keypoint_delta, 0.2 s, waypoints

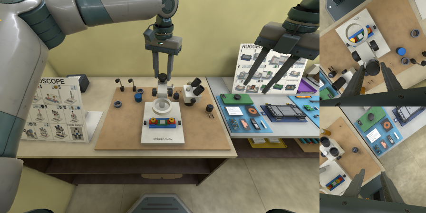R 322 262 332, 0 100 0, 71 0 -71, 47. L 13 328 478, 0 100 0, -92 0 40, 47. Base. Head 0 48. Camera 561, 0 74 67, 100 0 0

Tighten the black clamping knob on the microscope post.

R500500500500500500500500500 L500500500496500456503500542 B500500500 E499500
